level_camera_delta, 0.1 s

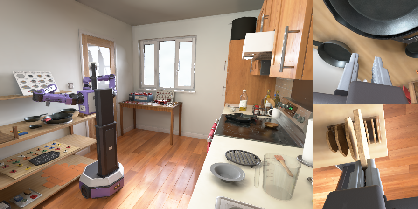R -932 312 2250, 0 100 0, 43 0 90, 7. L -1234 364 1882, -35 94 2, 23 10 -97, 25. Base. Camera 574, 0 19 98, 100 0 0

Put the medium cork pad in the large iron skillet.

R495443493497500501493 L481518524508512510500 B500500500
